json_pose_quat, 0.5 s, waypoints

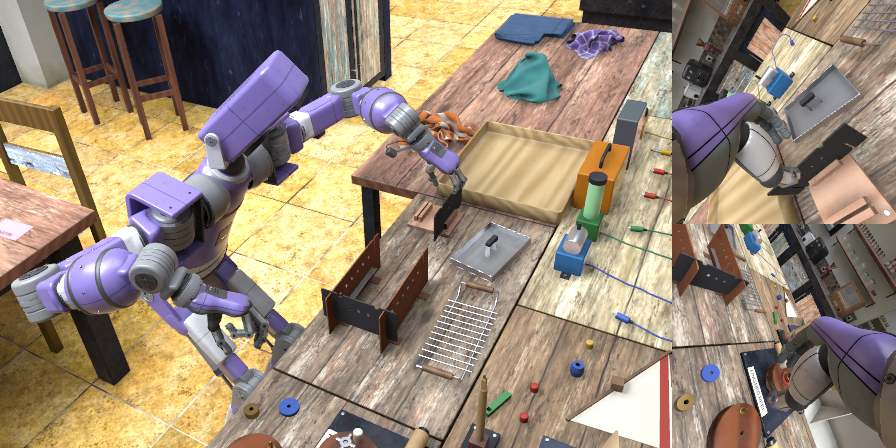R 420 -381 243, 28 -16 -95, 75 65 11, 42, tips 15 18 125, 24 75 126, 6 75 125, -10 40 66. L 497 395 154, 1 30 -96, -100 5 1, 42, tips 15 -18 124, 24 -75 126, 7 -75 125, -10 -40 66. Base. Camera 1078 -996 1153, -45 66 -60, 85 51 -8
{"right": {"position": [0.420, -0.381, 0.243], "rotation": [0.163, 0.418, 0.894, -0.013], "gripper": 0.042, "thumb": [0.015, 0.018, 0.125], "index": [0.024, 0.075, 0.126], "middle": [0.006, 0.075, 0.125], "ring": [-0.010, 0.040, 0.066]}, "left": {"position": [0.497, 0.395, 0.154], "rotation": [0.106, -0.682, 0.715, 0.106], "gripper": 0.042, "thumb": [0.015, -0.018, 0.124], "index": [0.024, -0.075, 0.126], "middle": [0.007, -0.075, 0.125], "ring": [-0.010, -0.040, 0.066]}, "base": [0.000, 0.000, 0.000]}

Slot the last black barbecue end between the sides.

{"right": {"rotation": [0.161, 0.420, 0.893, -0.012], "gripper": 0.043, "thumb": [0.015, 0.017, 0.124], "index": [0.024, 0.075, 0.125], "middle": [0.008, 0.075, 0.125]}, "left": {"position": [0.498, 0.414, 0.130], "rotation": [0.111, -0.704, 0.693, 0.112], "thumb": [0.015, -0.019, 0.124], "middle": [0.007, -0.076, 0.125]}}
